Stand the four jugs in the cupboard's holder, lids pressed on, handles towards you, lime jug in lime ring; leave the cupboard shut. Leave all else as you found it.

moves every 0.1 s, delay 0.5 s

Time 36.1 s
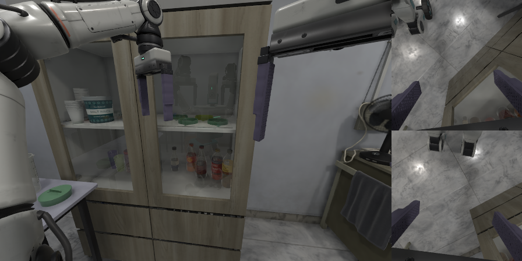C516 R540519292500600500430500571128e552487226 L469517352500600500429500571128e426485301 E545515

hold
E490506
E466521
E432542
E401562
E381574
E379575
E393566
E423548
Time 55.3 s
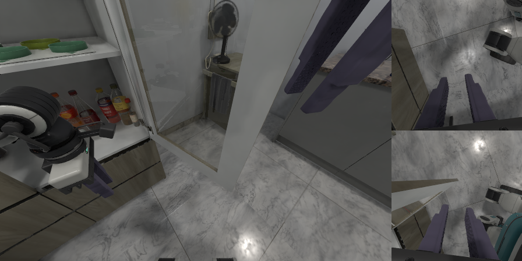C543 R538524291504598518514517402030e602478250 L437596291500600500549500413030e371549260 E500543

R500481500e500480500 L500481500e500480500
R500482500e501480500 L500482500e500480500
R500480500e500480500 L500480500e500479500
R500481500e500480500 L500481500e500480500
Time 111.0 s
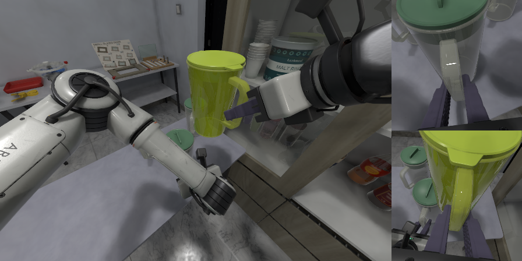C543 R525548318467571563589500547020e618494251 L492617321471571564591500541021e452525300 E500543

R522477513501503500500 L483446506501510500500e453470478
R521477512501503500500 L481447504501512500500e448476473
R519475511501504500500 L481447501501513501500e446481469
R516472508501505500500 L481448494501515501500e445488464
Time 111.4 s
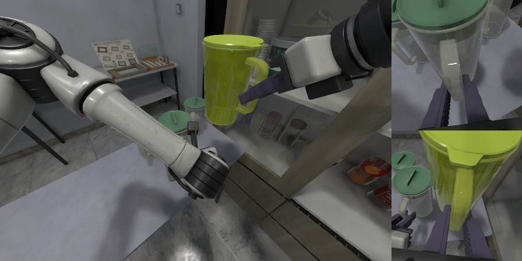C543 R534539324470571564591501542020e623499249 L487593323479572566595500531021e436508296 E500543

R513469505501507500500e494492502 L481449487501517500500e444495460
R507469499501509500500e491489505 L482452479501518500500
R500470494501511500500e487486507 L483455472500520500500
R493471490501511500500e483482507 L484459466500522500500
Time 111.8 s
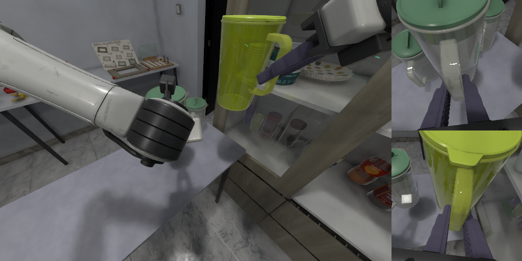C543 R544529329473571565592501538020e624500247 L480569325491572569599500514021e412497284 E500543

R489474487501511500500e481481508 L485464462501522500500
R488480487501510500500e483484508 L488472465501519500500
R490487489501507500500 L492480471500515500500
R495494494 L497489484500508500500
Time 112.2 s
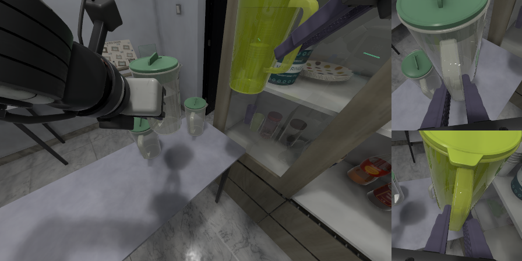C543 R548516330481571568596500527020e620495248 L472548317510571569599499487021e387498265 E500543

hold
hold
hold
hold
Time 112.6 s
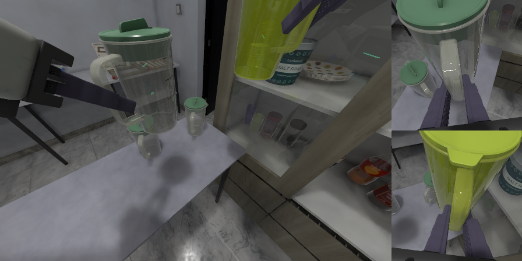C543 R544506325493571570599500511020e612487251 L466533302531571564590499457021e373508250 E500543

hold
R499499500
R499499499
hold
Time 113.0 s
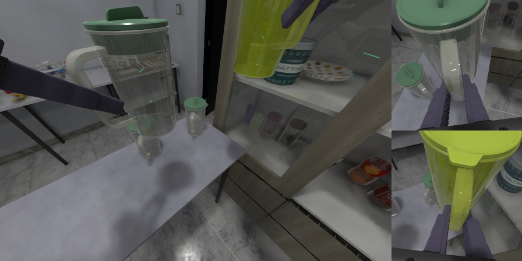C543 R543505324493571570600500510020e612487251 L465531299534571562588500453021e372509249 E500543

hold
hold
B499500499
R500499500 B495500493
B488500480
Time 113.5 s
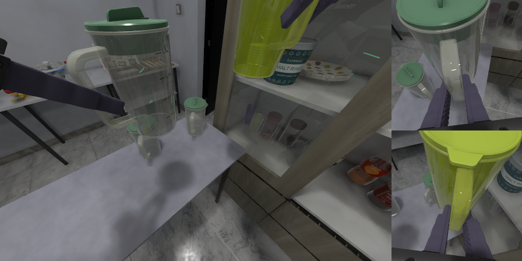C543 R543505324493571570600500510020e612487251 L465531299534571562588499453021e372509249 E500543

R501498498501501500500 B479501466
R502498497 B471501453
B465502443
L501499499 B460502435
R500499499 B457503431
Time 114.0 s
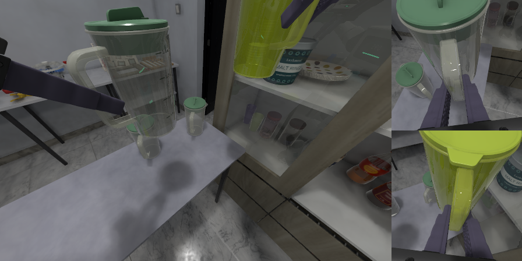C544 R543505324493571570600500510020e612487249 L465532299534571562588499453021e373509249 E500543

B456503429
B457503429
B459502432
B463502439
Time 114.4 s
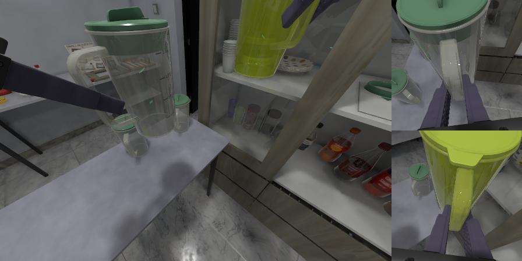C543 R543505324494571570600500509020e613487245 L465531299534571562588499453021e373508250 E500543

B469502449
L499500500 B476501461
B484501474
R499500502 L499500501 B493500487
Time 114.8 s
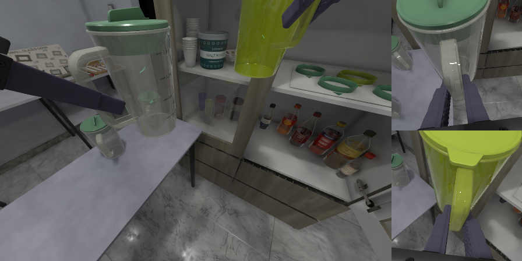C543 R543505324494571571600500509020e613487246 L465531300533571562588500453021e373508251 E500543

R498500502 B503500493
L499500501 B515500487
B527499474
B538498461
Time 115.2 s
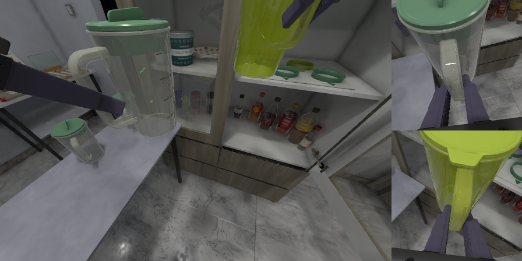C543 R543505324494571571600500509020e612487250 L465532299533571562588500453021e372508250 E500543

R503501502 B547498452
R502500501 L501500502 B555498445
B560497440
L501500501 B562496437
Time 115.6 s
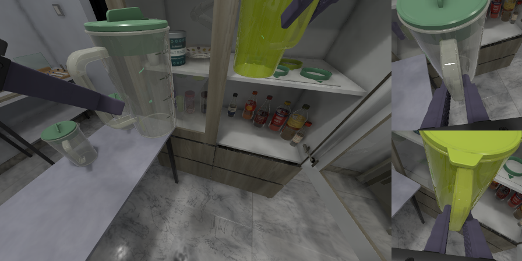C543 R543505324494571571600500509020e612486252 L465531299534571562588499453021e373509253 E500543

B561496437
B558496440
B553497446
B546498454
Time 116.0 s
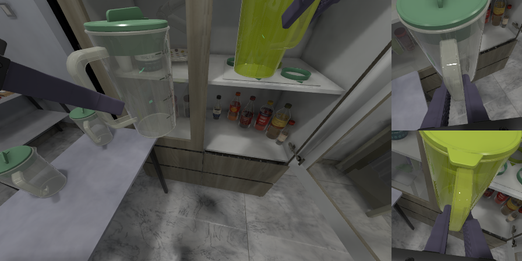C543 R543505324494571571600500509020e613487252 L465531299534571562588499453021e373509256 E500543

B536499464
B524499475
R499498497 B512500487
L499498497
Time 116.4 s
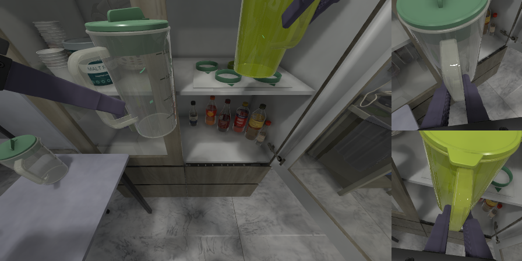C544 R543505324494571570600500509020e613487251 L465532299534571562588499453021e373508254 E500543

R498498498
hold
hold
hold
